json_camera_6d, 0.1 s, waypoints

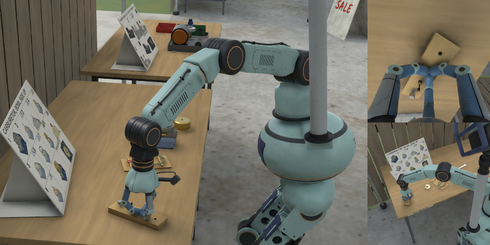R -117 258 1546, -4 92 39, -51 31 -80, 1, tips 0 -9 132, 8 6 132, -5 3 131. Base. Camera 852, 4 -92 -38
{"arm": {"position": [-0.117, 0.258, 1.546], "rotation": [0.860, 0.233, -0.454, -0.509, 0.314, -0.802], "gripper": 0.001, "thumb": [0.000, -0.009, 0.132], "index": [0.008, 0.006, 0.132], "middle": [-0.005, 0.003, 0.131]}, "base": [0.000, 0.000, 0.000]}

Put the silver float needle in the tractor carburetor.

{"arm": {"position": [-0.117, 0.248, 1.542], "rotation": [0.860, 0.233, -0.454, -0.509, 0.313, -0.802], "gripper": 0.001, "thumb": [0.000, -0.005, 0.130], "index": [0.004, 0.003, 0.129], "middle": [-0.003, 0.002, 0.129]}, "base": [0.000, 0.000, 0.001]}
